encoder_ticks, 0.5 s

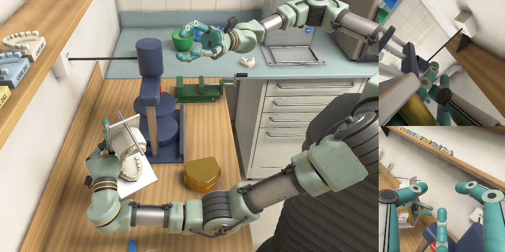R joints 97 12 -103 88 -100 -28 -59, 535 224 1290, 10 98 20, 99 -10 1, 52, tips 0 -34 146, 29 16 147, -29 17 146. L joints 35 27 37 55 -104 94 -33, 626 472 1092, 77 -55 32, 53 83 16, 32, tips 0 -34 130, 9 -9 155, -23 -7 156. Torso joints 431. Camera -3 766 1677, 52 -54 -66, -72 -69 -1
3156,2186,879,3047,913,1726,1375,52,0,-34,146,29,16,147,-29,17,146,2447,2360,2473,2674,869,3121,1673,32,0,-34,130,9,-9,155,-23,-7,156,431

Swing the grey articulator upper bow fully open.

3155,2226,868,3085,909,1713,1376,52,0,-35,146,29,17,147,-30,17,146,2392,2364,2486,2672,780,2992,1817,34,0,-33,129,20,-15,154,-12,-9,154,431
